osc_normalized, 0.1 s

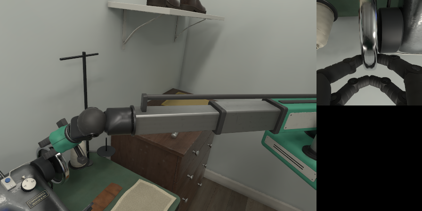R 168 1030 149, 54 53 -65, -70 72 0, 15, tips 18 -14 145, 18 17 146, -18 4 141, -18 -5 141. Camera -445 887 583, 87 -28 -41, -26 -96 11

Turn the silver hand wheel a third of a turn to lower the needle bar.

[-0.008, -0.010, -0.006, -0.010, 0.001, 0.000, 1.00, 0.000, 0.000, 0.000, 0.000, 0.000, 0.000, 0.000, 0.000, 0.000, 0.000, 0.000, 0.000]
